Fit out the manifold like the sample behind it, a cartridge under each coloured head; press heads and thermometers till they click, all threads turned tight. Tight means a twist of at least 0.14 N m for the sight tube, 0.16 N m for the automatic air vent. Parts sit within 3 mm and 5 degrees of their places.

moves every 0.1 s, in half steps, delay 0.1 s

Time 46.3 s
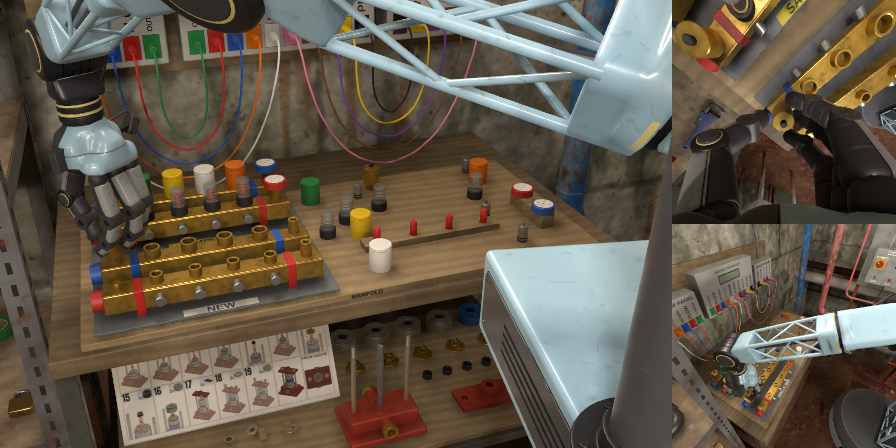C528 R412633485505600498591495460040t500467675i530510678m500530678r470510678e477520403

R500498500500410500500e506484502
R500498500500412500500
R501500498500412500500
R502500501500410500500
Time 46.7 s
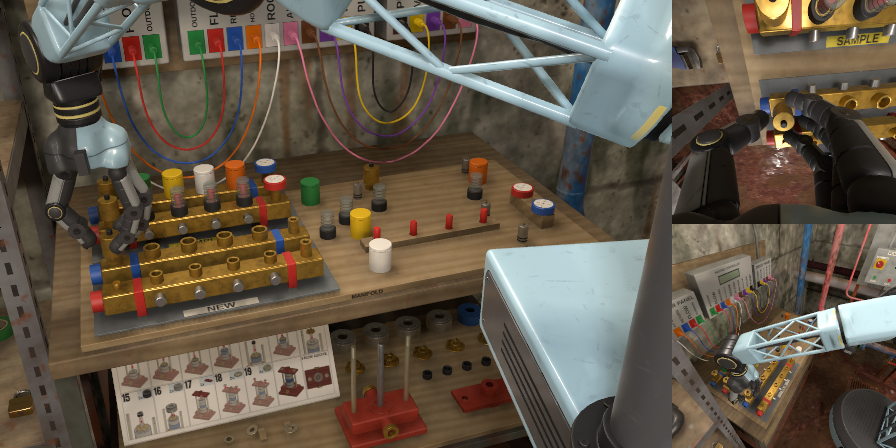C528 R411633484505600501597495525040t500467675i530510678m500530678r470510678e478517404

R500498500500410500500
R500498500500412500500
R502500501500412500500
R500498500500412500500
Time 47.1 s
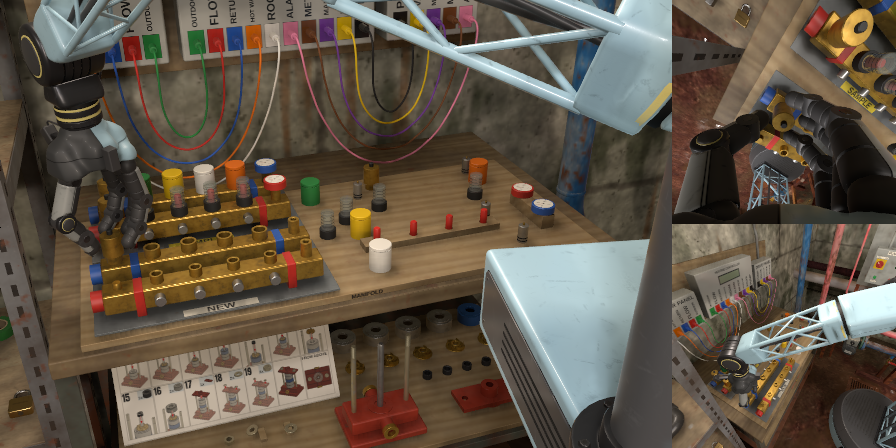C528 R411633484503600504559495581040t500467675i530510678m500530678r470510678e481512407

R501498498500412500500e515482517
R501498498500410500500
R500498500500410500500
R504500501498412499500
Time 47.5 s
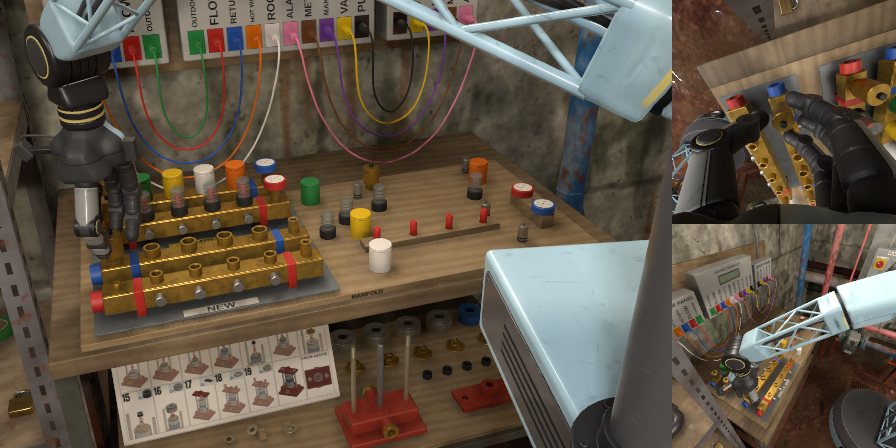C528 R411633484500600505495495600040t500467675i530510678m500530678r470510678e485507411

R503500499498412499500
R501498498500412500500
R500498500500412500500
R502500501500412500500
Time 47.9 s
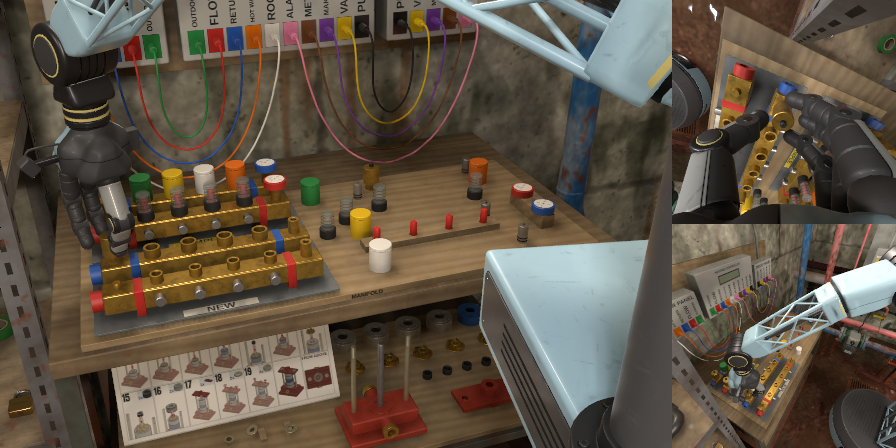C528 R411633484497600504433495574040t500467675i530510678m500530678r470510678e490504418

R502500501500410500500
R501498498498410499500
R502498501498412499500
R501500503500412500500e518508531
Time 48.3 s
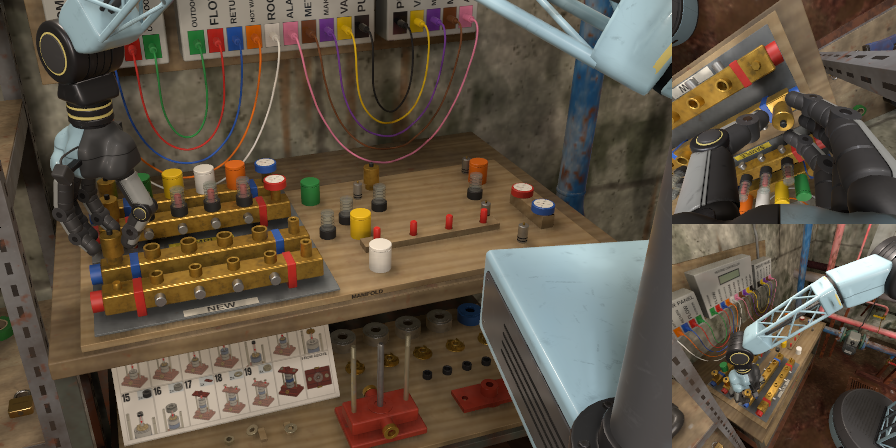C528 R411632484495600501401495516040t500467675i530510678m500530678r470510678e496504426

R502500501500412500500
R501500498498412499500
R502500501498412499500
R502500501500410500500
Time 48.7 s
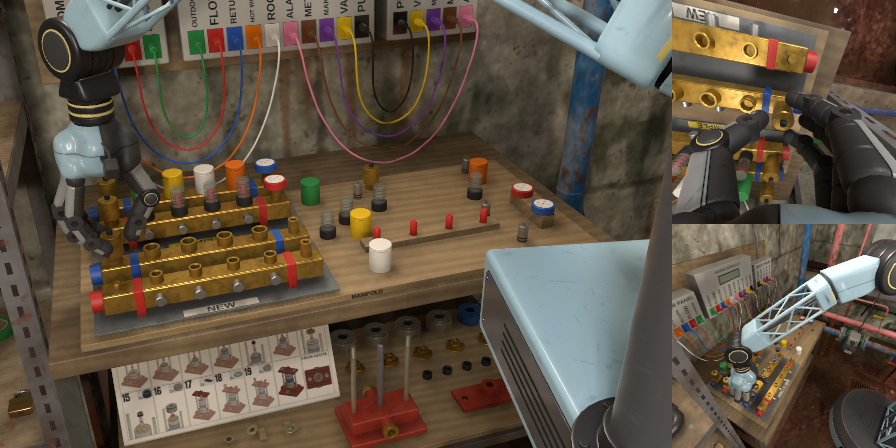C528 R411633484496600497413495451040t500467675i530510678m500530678r470510678e500506433

R501500498500410500500
R502500501500412500500
R501500503500412500500
R502498501500412500500
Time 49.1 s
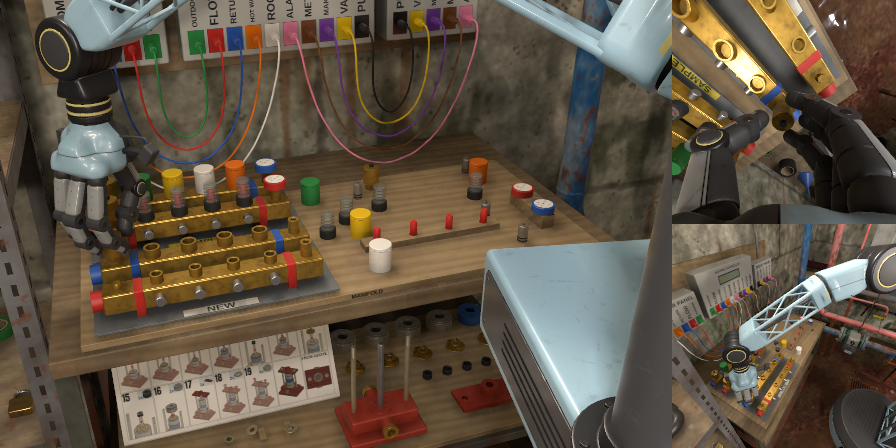C528 R411633484498600495464495407040t500467675i530510678m500530678r470510678e503510439

R501500498498412499500
R499500502498412499500
R499500502500410500500
R500500500500412500500
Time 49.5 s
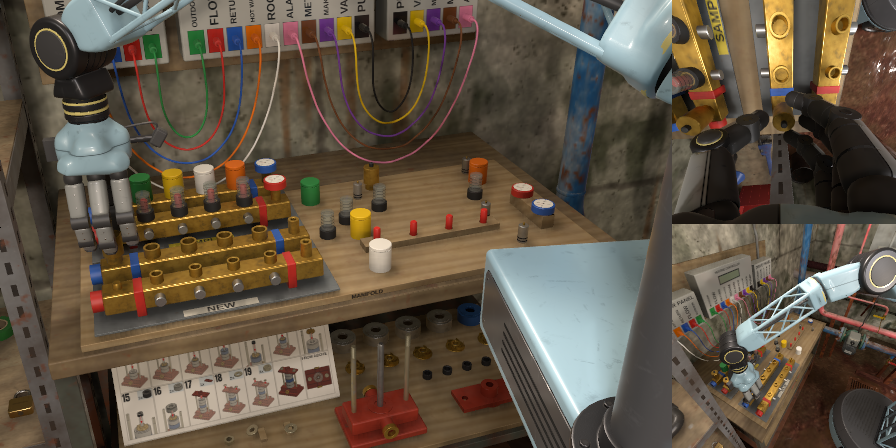C528 R411633484502600495530494405040t500467675i530510678m500530678r470510678e505514443

R502498501500426500500
R500498500500444500500
R501500498500468500500
hold
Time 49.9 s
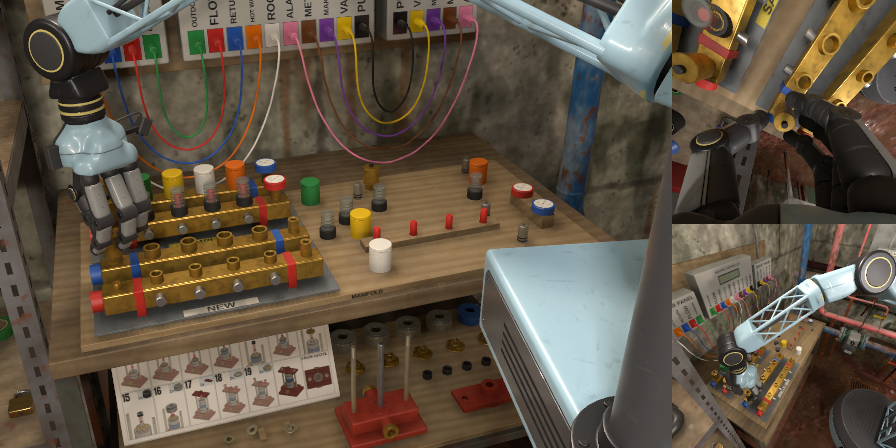C528 R411632484504600496576495436040t500467675i530510678m500530678r470510678e506517445

hold
hold
Rt500508500m500494501
Rm500487496
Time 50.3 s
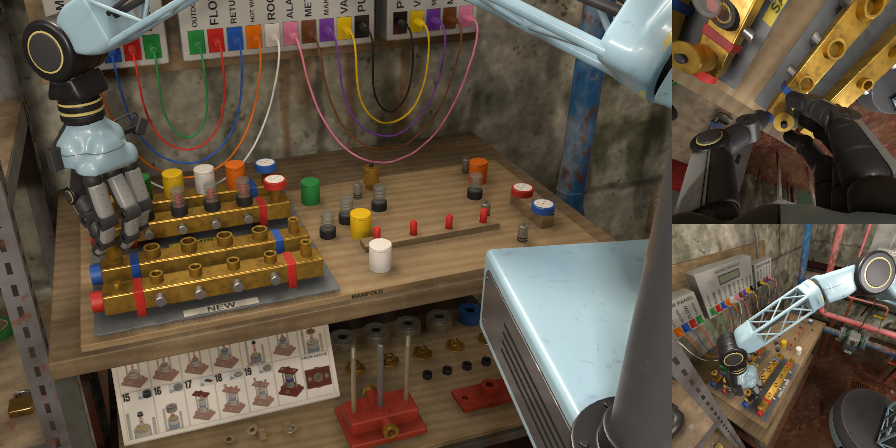C528 R411633484504600497579495439039t500468675i530510678m500530678r470510678e506517445

Rm500487496
Rm500487496
R500498500t500504500m500487495
Rt500506500
Rt500509500
Rt500510499
Rt500511498
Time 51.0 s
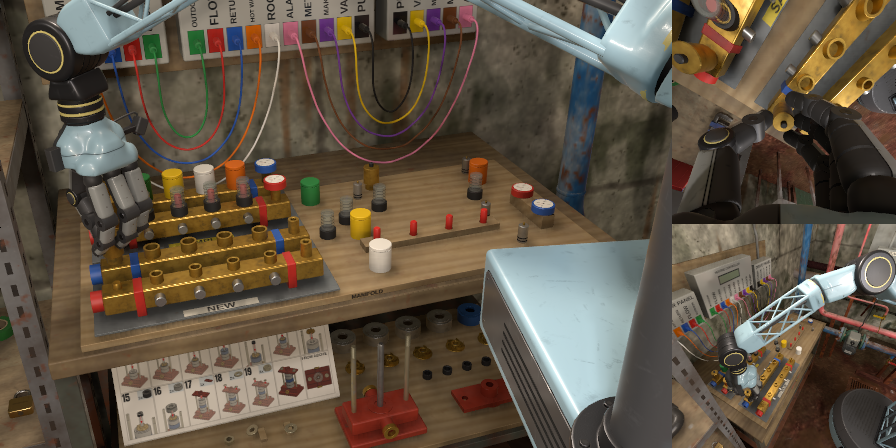C528 R411633484504600497579495439025t500475677i530510678m500523676r470510678e506517445

Rt500511497
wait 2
R501500498500522500500
R501500498500548500500
R503500499500570500500
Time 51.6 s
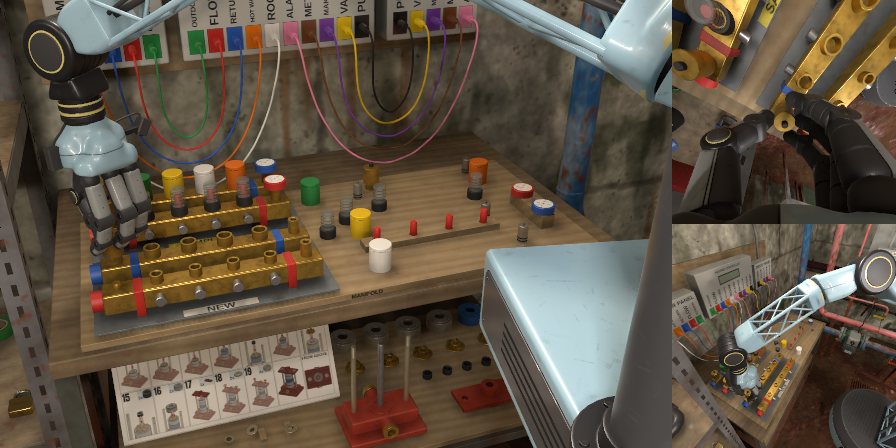C528 R411633484503600497571495430025t500475677i530510678m500524676r470510678e506516445

R501500498500582500500e490486483
R501500498498588499500
R501500498498590499500
R499500497500590500500
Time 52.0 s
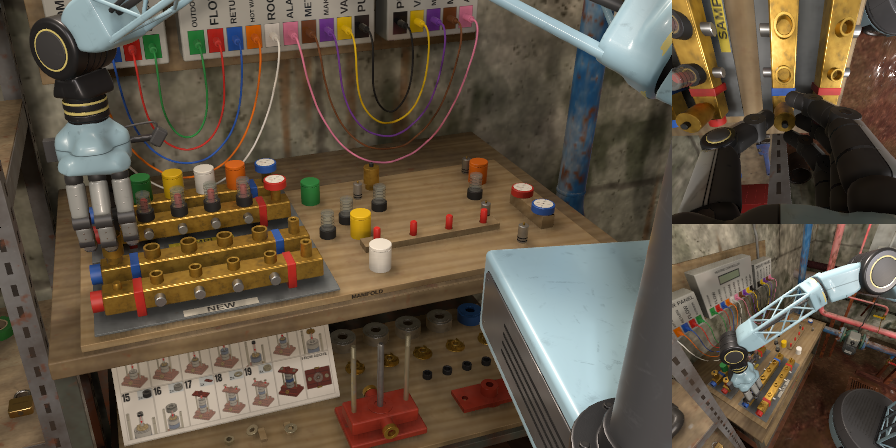C528 R411633484501600495517495402025t500476677i530510678m500524676r470510678e505514442

R500498496500588500500
R499500497499588502500
R499500497499588502500
R499498497500590500500
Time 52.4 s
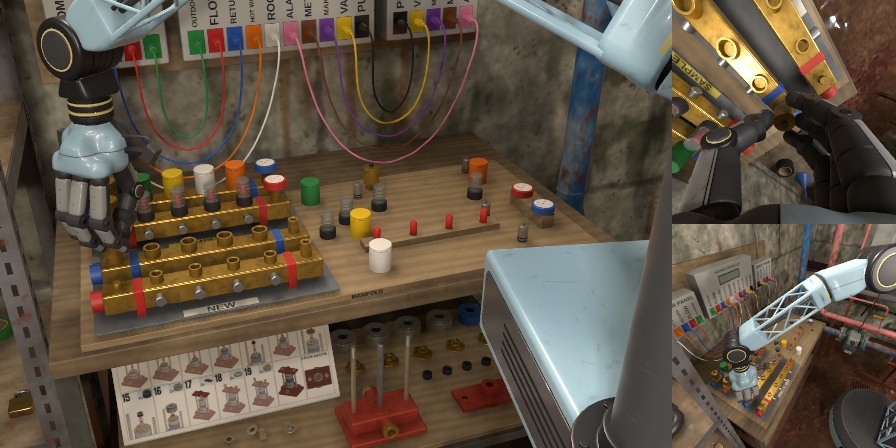C528 R412633484497600496451495413025t500476677i530510678m500524676r470510678e503510438

R496500499500590500500
R496500499499588502500
R496498499499588502500t500500498
R496498500500588500500t500500497e477488461
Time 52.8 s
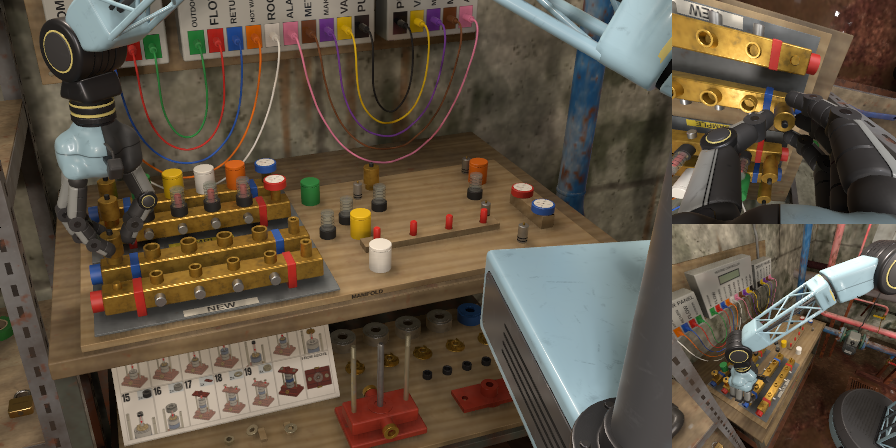C528 R412633484496600498411495455025t500475677i530510678m500524676r470510678e500506433

R496500500502590501500t500500496
R500498500502590501500t500504496
R502498501499588502500t500509496
R502498501499588502500t500513497
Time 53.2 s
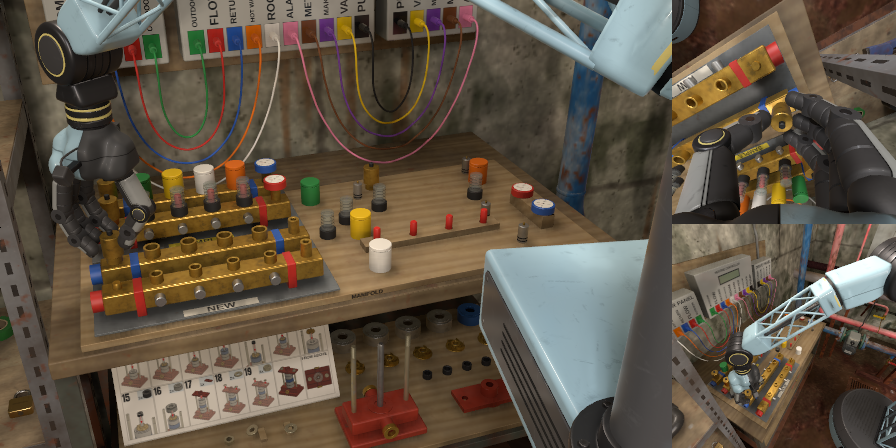C528 R411633484495600501405495529026t500471675i530510678m500521675r470510678e495504425

R502496501502590501500
R502496501502590501500
R502498501500588500500t500504502
R501498503500588500500t500506503
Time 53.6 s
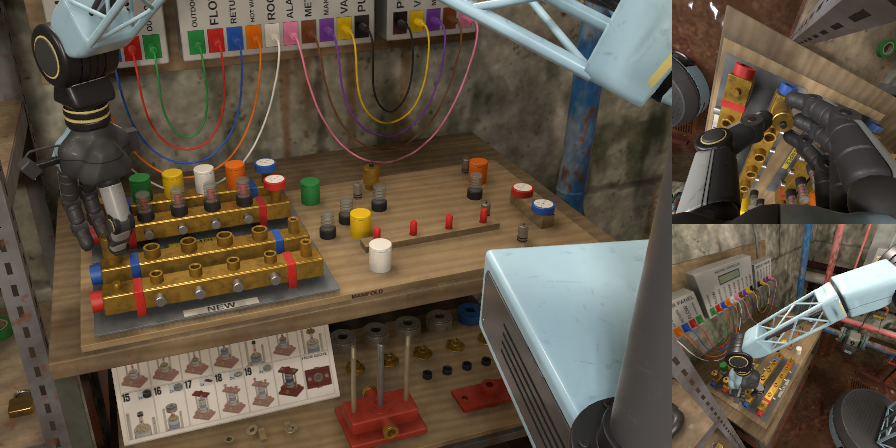C528 R411633484497600504444495583025t500473675i530510678m500522676r470510678e490505418

R500498500500588500500t500508503
R500500500502590501500t500511501
R502500501503590499500t500512497
R502500501503588499500t500512494e475524471
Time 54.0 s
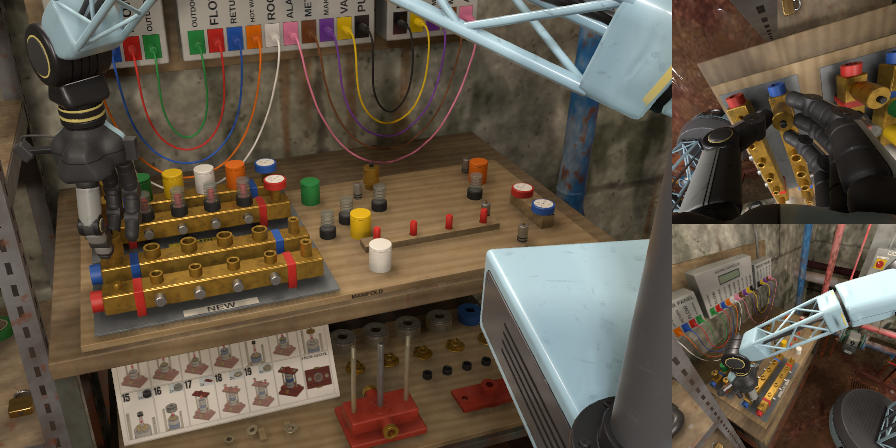C528 R411633484500600505509495599025t500474680i530510678m500522676r470510678e485508412

R501502503502588501500
R501500503502590501500
R502498501500590500500
R502498501500588500500
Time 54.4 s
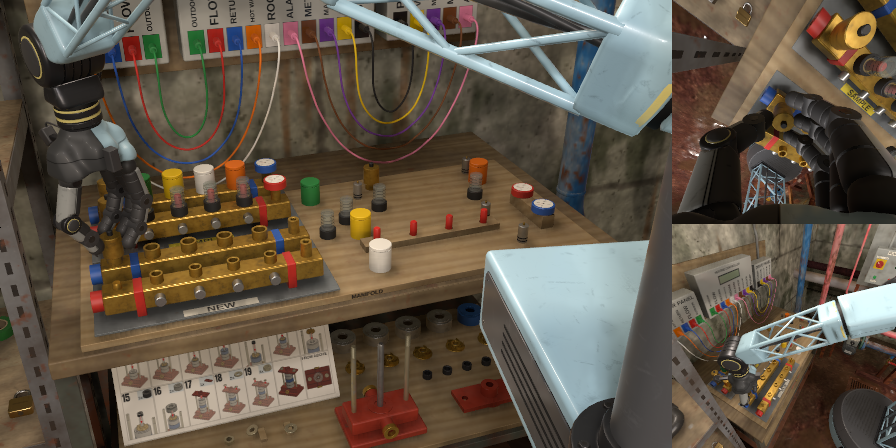C528 R411633485504600504570495572025t500474677i530510678m500523676r470510678e481513407

R502498501500588500500
R502498501502588501500e486522486
R503498499502590501500
R501498498500590500500
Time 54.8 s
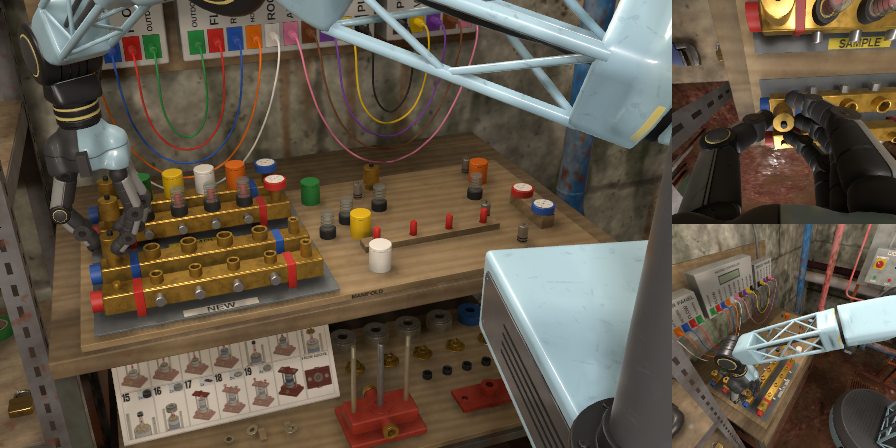C528 R411633485505600501599495512025t500474677i530510678m500523676r470510678e478518404

R503498499499588502500
R503498499499586502500
R501498498500574500500
R500498500500558500500
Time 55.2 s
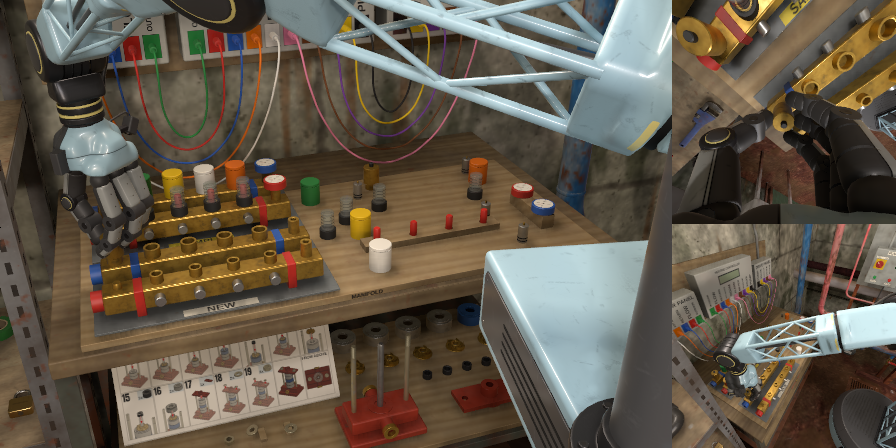C528 R412633485504600497586495449025t500474677i530510678m500523676r470510678e476521403

R501498498500534500500
hold
hold
R500498500
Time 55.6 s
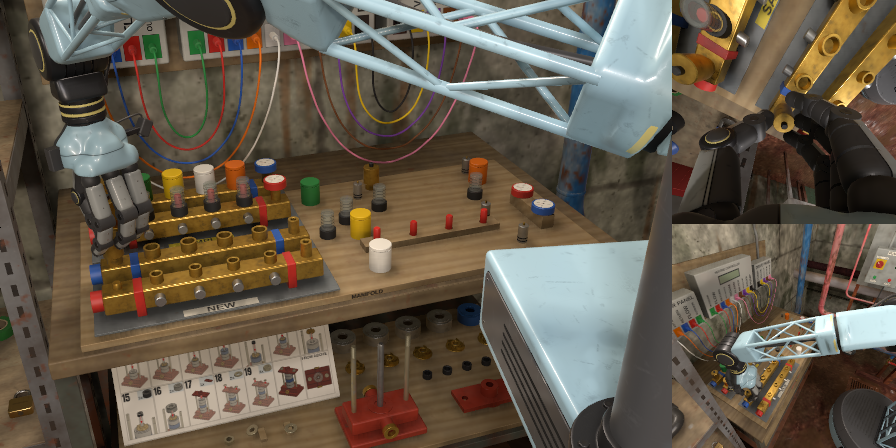C528 R412633485504600496573495432025t500475677i530510678m500523676r470510678e476522403

hold
R501500498
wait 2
Rt500487499m500507499
Rt500489499m500506499
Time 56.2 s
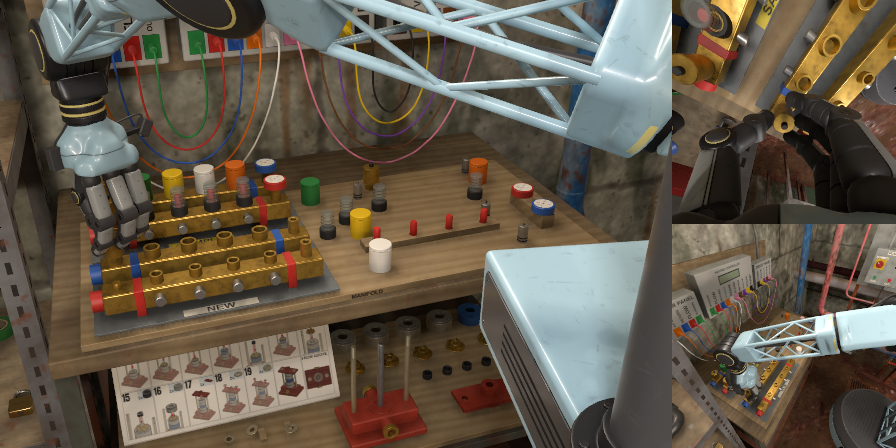C528 R412633485504600496574495432025t500475677i530510678m500523676r470510678e476522403

Rt500489498m500506498
Rt500492499m500507500
Rt500499500m500503502
Rt500502501m500500502
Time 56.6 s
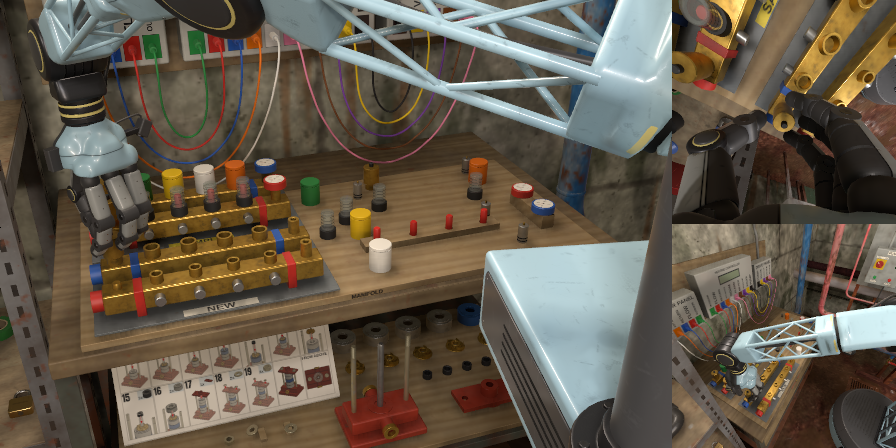C528 R412633485504600496574495433044t500463675i530510678m500531674r470510678e476522403

Rt500504501m500498502
Rm500499502
hold
hold
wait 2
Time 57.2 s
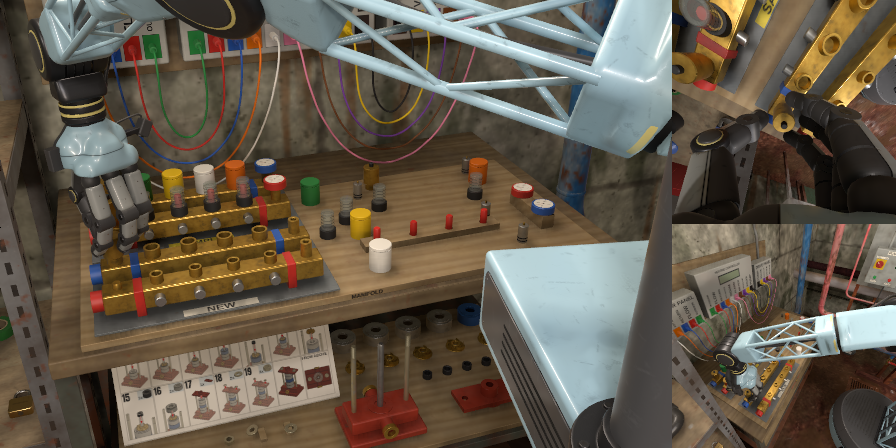C528 R412633485504600496574494433041t500467676i530510678m500531678r470510678e476522403

hold
hold
R502498501
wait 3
R500500500500476500500
R500500500500452500500
R499500497500432500500
